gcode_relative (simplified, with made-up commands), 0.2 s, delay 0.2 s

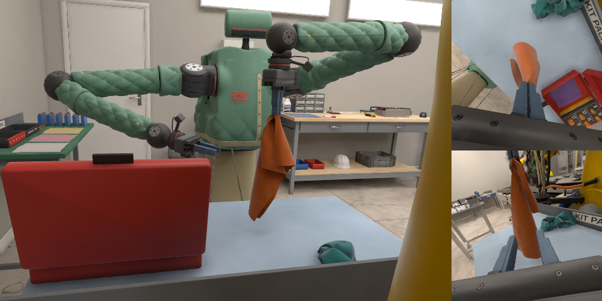R 567 -235 253, 51 85 -15, 86 -51 0, 34. L 668 -71 398, 0 0 -100, 63 -77 -1, 2. Base. Camera 1623 -450 504, -95 23 -22, 22 97 4

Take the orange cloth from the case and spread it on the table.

T2 G91 G1 X0.0 Y0.0 Z0.0 A0.0 B0.0 C0.0 S5.5
